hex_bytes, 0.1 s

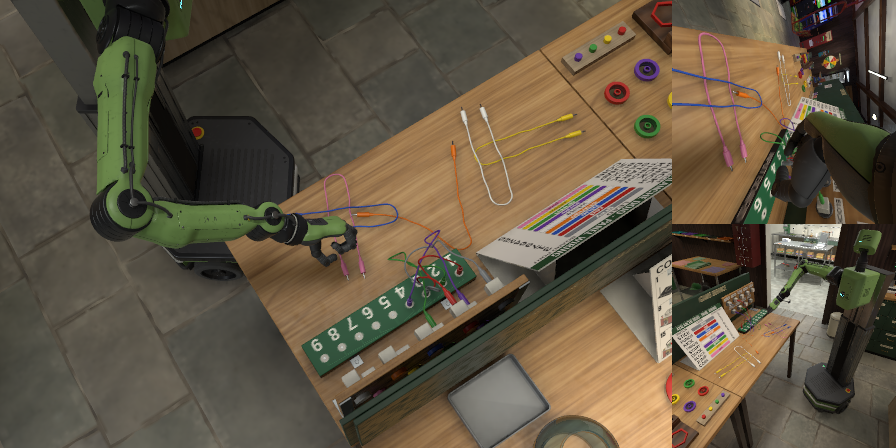R -76 1573 533, 37 79 -48, 80 -1 60, 8, tips 18 30 107, 18 64 108, 7 43 74, -10 40 66. Base. Camera 2512, -5 93 36, 100 6 0

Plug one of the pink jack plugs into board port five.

82D81A84C81F7FE7FEE99800800800800800800800800800800800800800800800
